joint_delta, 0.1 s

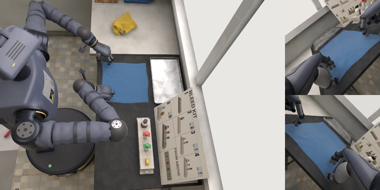R joints 89 8 -108 128 42 -94 118, 368 44 851, 4 1 -100, 99 12 5, 30, tips 15 24 124, 23 69 125, 6 70 125, -10 41 66, -22 39 59. L joints -30 75 13 138 54 -48 30, 389 273 853, 5 -13 -99, -93 34 -10, 30, tips 15 -25 124, 24 -69 125, 6 -69 125, -10 -40 66, -21 -39 59. Torso joints 630. Base. Camera 368 -518 1995, 17 42 -89, 98 -16 11

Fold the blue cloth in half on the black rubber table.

R500501500500500501499499t500499499i500499500m500501500r500500500l500500499 L529526463498492505506501t500500500i500500501m500500500r500500500l500500500 B500500500
